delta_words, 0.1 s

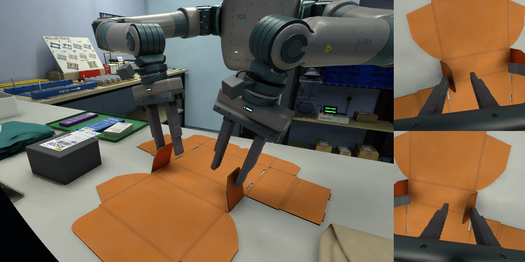R -62 247 498, 20 97 -16, -77 25 58, 50. L 71 247 398, -20 97 15, -77 -25 58, 50. Base. Camera 311, 1 37 93, 100 -2 0

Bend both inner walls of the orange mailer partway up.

R right 1 down 2 away 58 tipaway 5 tipleft 6 L right 56 down 2 away 17 tipnear 5 tipright 7 B500500500
